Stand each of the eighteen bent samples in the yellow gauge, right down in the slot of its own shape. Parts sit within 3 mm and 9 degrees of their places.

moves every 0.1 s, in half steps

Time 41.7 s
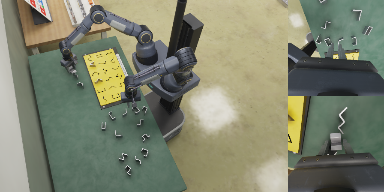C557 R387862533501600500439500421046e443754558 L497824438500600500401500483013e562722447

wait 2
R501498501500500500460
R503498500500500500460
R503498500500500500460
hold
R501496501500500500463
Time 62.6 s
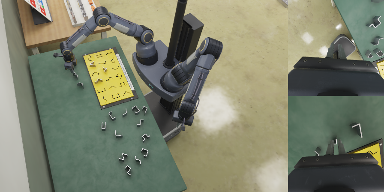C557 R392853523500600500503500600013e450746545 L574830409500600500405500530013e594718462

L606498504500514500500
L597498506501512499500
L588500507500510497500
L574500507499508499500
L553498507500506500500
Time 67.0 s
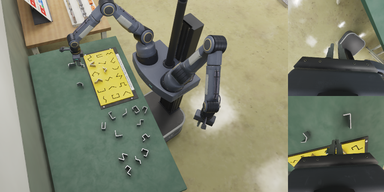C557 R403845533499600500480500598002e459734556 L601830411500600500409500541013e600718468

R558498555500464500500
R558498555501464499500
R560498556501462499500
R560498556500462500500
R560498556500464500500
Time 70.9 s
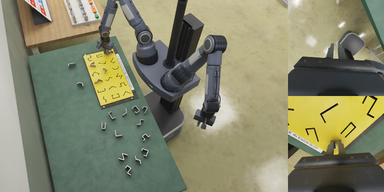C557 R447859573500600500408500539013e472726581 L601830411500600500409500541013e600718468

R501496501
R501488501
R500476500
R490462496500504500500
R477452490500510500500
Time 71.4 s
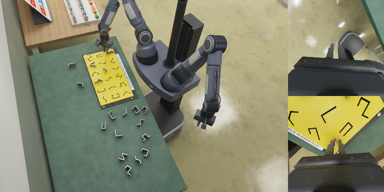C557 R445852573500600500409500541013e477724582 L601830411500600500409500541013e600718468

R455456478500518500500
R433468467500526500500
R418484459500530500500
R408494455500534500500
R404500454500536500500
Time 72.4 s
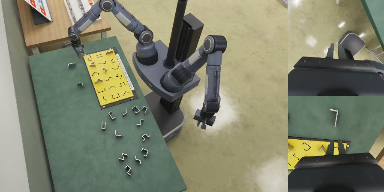C557 R398847551501600500449500586013e457736565 L601830411500600500409500541013e600718468

R429500466500528503500
R442500472500522503500
R456506480499518501500
R470514486500512500500
R481522491500508500500
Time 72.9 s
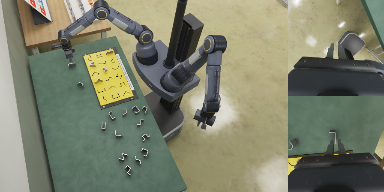C557 R386848545500600500465500594013e449745558 L601830411500600500409500541013e600718468

R490524496
R497518500
R500510500
hold
hold
hold
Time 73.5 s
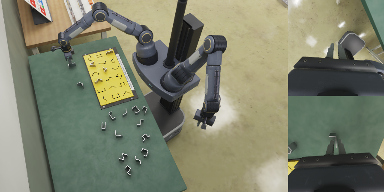C557 R384853544500600500466500594013e446748557 L601830411500600500409500541013e600718468

R501506501500502500500
R501516501
R501526501499502501500
R501530501
R501524501
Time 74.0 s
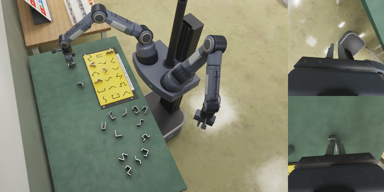C557 R384859544500600500468500595013e445751557 L601830411500600500409500541013e600718468

R501514501
hold
hold
R501498501500500500487
hold
hold
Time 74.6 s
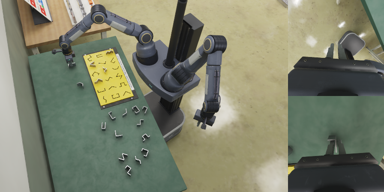C557 R384860544500600500468500595008e444752557 L601830411500600500409500541013e600718468

hold
hold
hold
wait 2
R501488501
R503472500
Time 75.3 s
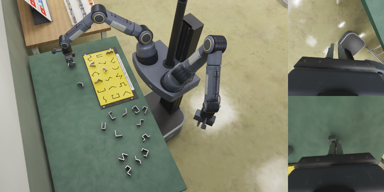C557 R384858544500600500468500595002e444752557 L601830411500600500409500541013e600718468

R503454500500498500500
R506442503500494500500
R513444504500486500500
R519452503500476500500
R523470504500470500500
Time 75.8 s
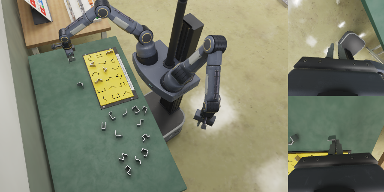C557 R387845544499600500455500589002e450743559 L601830411500600500409500541013e600718468

R527488506501466499500
R529498504500462500500
R529498504500462500500
R529498504500462500500
R530498505500462500500
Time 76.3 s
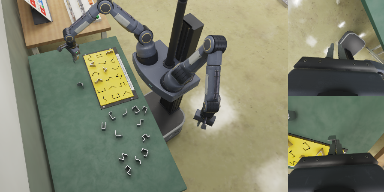C557 R395845545500600500426500568002e454739564 L601830411500600500409500541013e600718468

R530498505500462500500
R529498504500462500500
R530498505500462500500
R530500505500462500500
R529498504500462500500
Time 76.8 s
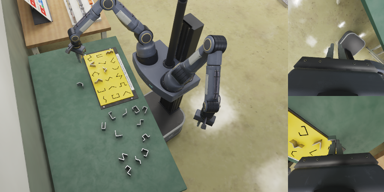C557 R403845546500600500407500537002e458735568 L601830411500600500409500541013e600718468

R529498504500462500500
R529498507500462500500
R530498505500462500500
R530498505500462500500
R530498505500462500500
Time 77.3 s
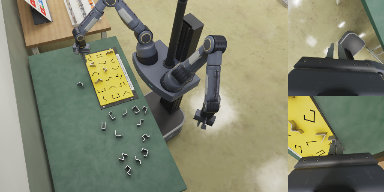C557 R410845547500600500400500501002e461732572 L601830411500600500409500541013e600718468

R529498504500462500500
R529498504500462500500
R529500504500462500500
R530498505499462499500
R530498505499462499500
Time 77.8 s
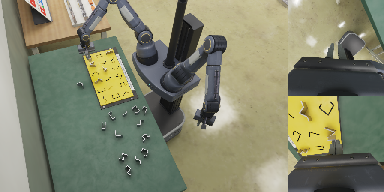C557 R417845548500600500405500468002e465730576 L601830411500600500409500541013e600718468

R529498507500462500500
R529498504500462500500
R529500504500464500500
R530500505500462500500
R529498504500462500500
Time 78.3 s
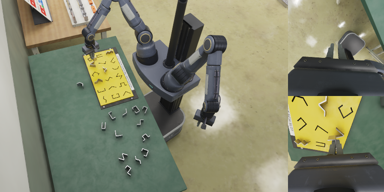C557 R426845549500600500426500433002e468728579 L601830411500600500409500541013e600718468

R527498506500462500500
R527498506500462500500
R530498505500462500500
R530498505500464500500
R529498504500462500500
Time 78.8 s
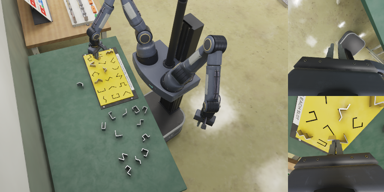C557 R433844550500600500454500411002e472726582 L601830411500600500409500541013e600718468

R529500504500462500500
R527500506500464500500
R527500506500464500500
R524502503500470500500
R519504503500476500500
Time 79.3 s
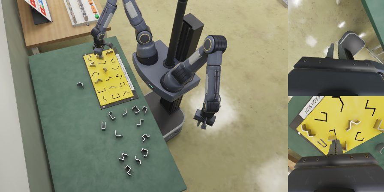C557 R440845551500600500485500401002e475725583 L601830411500600500409500541013e600718468

R514516502500480500500
R511528502499486499500
R507534504500492500500
R503534503500496500500
R503524500500498500500
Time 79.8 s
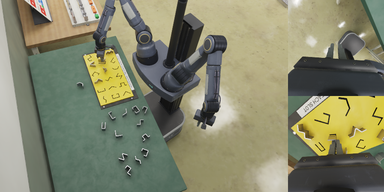C557 R442853551500600500495500400002e470728582 L601830411500600500409500541013e600718468

R501512501
R501504501
hold
hold
hold
hold
R501500501
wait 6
R501500501
R501502501
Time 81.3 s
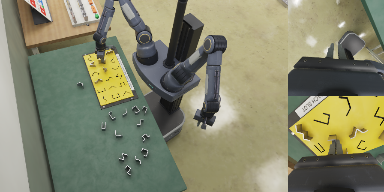C557 R442854551500600500495500400002e468729582 L601830411500600500409500541013e600718468

R501506501
R501508501
R501510501
R501510501
R501510501
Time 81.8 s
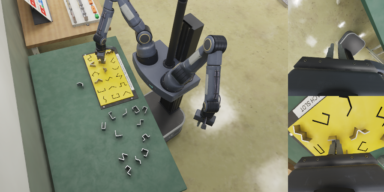C557 R442857551500600500495500400002e466730581 L601830411500600500409500541013e600718468

R501510501
R501506501
R501502501
hold
hold
R501500501500500500511
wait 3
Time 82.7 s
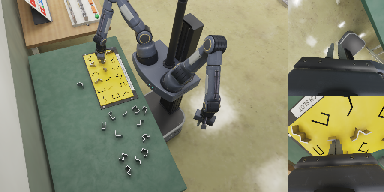C557 R442858551500600500495500400002e465731580 L601830411500600500409500541013e600718468

hold
hold
R500494500
R500482500
R504468496500498500500
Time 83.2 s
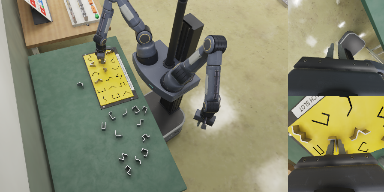C557 R442858551500600500495500400013e466730581 L601830411500600500409500541013e600718468

R508456485500494500500
R517454467500490500526
R527460443500482500500
R536476427500476500500
R542490414500472500500
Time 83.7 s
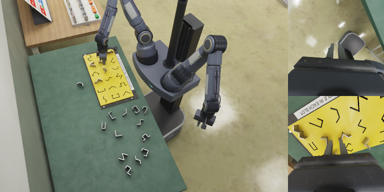C557 R447847541500600500506500400021e472726579 L601830411500600500409500541013e600718468

R547498408500472500500
R552498407499470499500
R555498412499470499500
R558500415500470500500
R559500413500470500500
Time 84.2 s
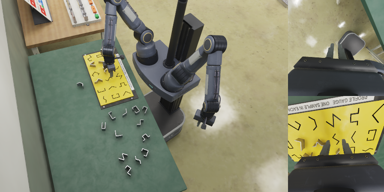C557 R461847514500600501536501407039e466729564 L601830411500600500409500541013e600718468

R562500413499470499500
R566500417499470499500
R568498421499470499500
R571498421497470500500
R572500425499470501500
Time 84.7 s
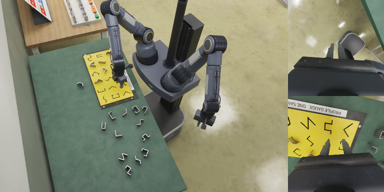C557 R479847490500600500561500421039e464733544 L601830411500600500409500541013e600718468

R575500425500468500500e521518420 L500498503
R575498428500470500500e524518425
R580498429499470499500
R580498435499470499500
R582498439499470499500
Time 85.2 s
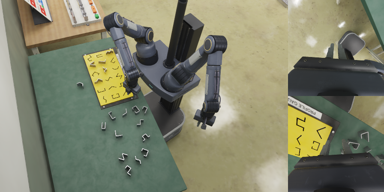C557 R498847471500600501580500440039e470739523 L601830411500600500409500541013e600718468

R576500445499474501500
R571500451497476500500
R560500460499478499500
R548502470499482499500
R534510480500488500500
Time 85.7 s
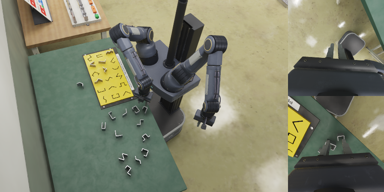C557 R518847456500600500592500461039e478745509 L601830411500600500409500541013e600718469

R522518487500494500500
R512524495500496500500
R507520498
R504514501
R501506501
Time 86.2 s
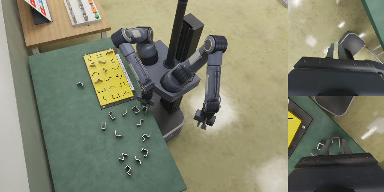C557 R521852454500600501594500465039e481749504 L601830411500600500409500541013e600718469

hold
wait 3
R499498504
hold
hold
hold
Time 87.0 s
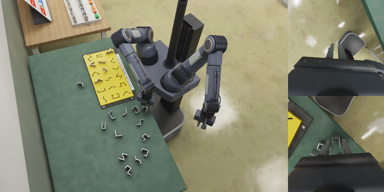C557 R521853454500600501594500465039e481749504 L601830411500600500409500541013e600718469

R500508503
R500518503
R500526503
R500528503
R500524503
